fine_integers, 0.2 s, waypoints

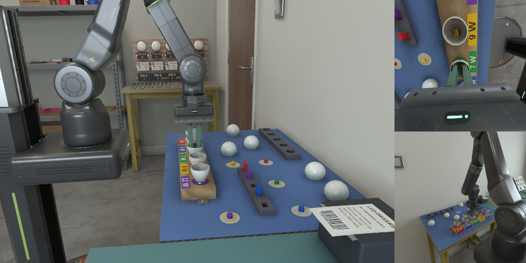R 389 -96 867, 0 0 -100, -100 4 0, 11. Base. Camera 316 -899 1148, 10 95 -29, 99 -11 -2
38913,-9556,86719,21813,-22604,46,1125,0,0,0

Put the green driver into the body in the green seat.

39007,-9505,86649,21902,-22455,-3,1126,15,-28,4
